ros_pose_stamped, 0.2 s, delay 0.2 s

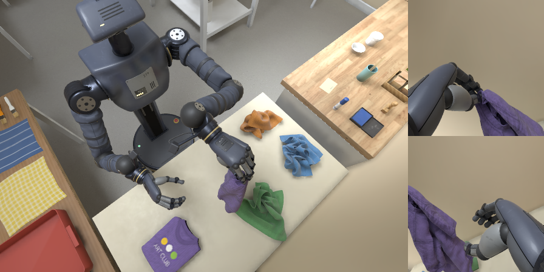R 572 -138 1124, 58 76 -29, 81 -51 28, 47, tips 15 16 124, 21 78 125, 4 79 125, -12 79 122, -28 81 110. L 677 15 1290, 66 7 -74, -74 -8 -67, 0, tips 16 -43 124, 21 -56 127, 4 -55 126, -13 -47 121, -27 -49 109. Base. Camera 684 -140 1839, -29 26 -92, 63 78 2
right_pose: {position: {x: 0.5724, y: -0.1381, z: 1.1237}, orientation: {x: -0.659, y: -0.459, z: -0.567, w: 0.184}}
right_gripper: {position: 0.0474}
right_thumb: {thumb_x: 0.0153, thumb_y: 0.0159, thumb_z: 0.1243}
right_index: {index_x: 0.0209, index_y: 0.0782, index_z: 0.1254}
right_middle: {middle_x: 0.0041, middle_y: 0.0785, middle_z: 0.1254}
right_ring: {ring_x: -0.0124, ring_y: 0.0792, ring_z: 0.1217}
right_little: {little_x: -0.0277, little_y: 0.0812, little_z: 0.1095}
left_pose: {position: {x: 0.6770, y: 0.0148, z: 1.2903}, orientation: {x: -0.695, y: 0.624, z: -0.239, w: 0.266}}
left_gripper: {position: 0.0000}
left_thumb: {thumb_x: 0.0156, thumb_y: -0.0429, thumb_z: 0.1243}
left_index: {index_x: 0.0207, index_y: -0.0562, index_z: 0.1266}
left_middle: {middle_x: 0.0042, middle_y: -0.0545, middle_z: 0.1261}
left_ring: {ring_x: -0.0126, ring_y: -0.0471, ring_z: 0.1213}
left_little: {little_x: -0.0272, little_y: -0.0494, little_z: 0.1095}
base: {forward: 0.0000, left: 0.0000, turn_left: 0.000}

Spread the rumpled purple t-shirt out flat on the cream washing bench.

right_pose: {position: {x: 0.5793, y: -0.1077, z: 1.1350}, orientation: {x: -0.668, y: -0.362, z: -0.600, w: 0.252}}
right_gripper: {position: 0.0477}
right_thumb: {thumb_x: 0.0154, thumb_y: 0.0156, thumb_z: 0.1243}
right_index: {index_x: 0.0209, index_y: 0.0783, index_z: 0.1251}
right_ring: {ring_x: -0.0125, ring_y: 0.0790, ring_z: 0.1217}
left_pose: {position: {x: 0.6875, y: 0.0102, z: 1.2913}, orientation: {x: -0.729, y: 0.589, z: -0.220, w: 0.269}}
left_thumb: {thumb_x: 0.0202, thumb_y: -0.0782, thumb_z: 0.1046}
left_index: {index_x: 0.0192, index_y: -0.0330, index_z: 0.1157}
left_middle: {middle_x: 0.0048, middle_y: -0.0432, middle_z: 0.1204}
left_ring: {ring_x: -0.0126, ring_y: -0.0476, ring_z: 0.1212}
left_little: {little_x: -0.0273, little_y: -0.0495, little_z: 0.1090}
